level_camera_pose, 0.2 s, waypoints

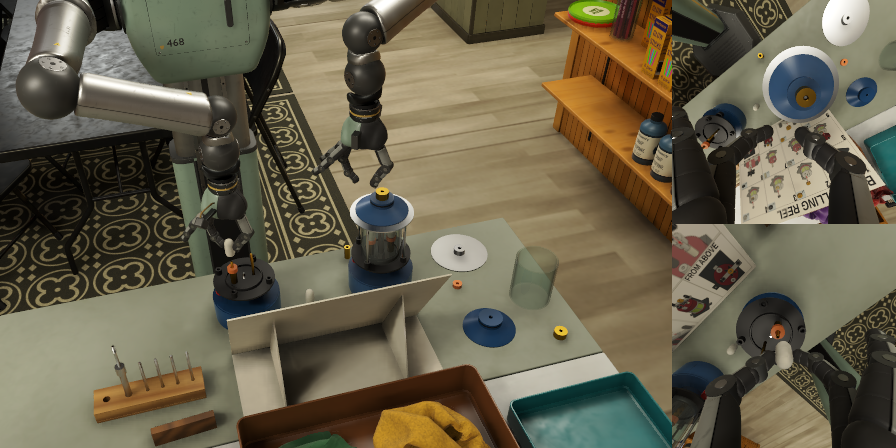R -246 941 1103, -4 100 2, -94 -5 34, 17, tips 0 -18 145, 23 92 137, 0 17 146, -23 96 135. L 42 823 1164, 0 100 -1, 92 -1 -40, 24, tips 0 22 145, 23 -102 129, 0 -20 146, -23 -99 132. Base. Camera 1146, -1 63 78, 100 2 0
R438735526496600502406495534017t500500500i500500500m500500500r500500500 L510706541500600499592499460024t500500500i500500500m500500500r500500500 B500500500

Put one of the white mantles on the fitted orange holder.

R440736525496600502406495533002t500503499m500495498 Li500501501r500496496
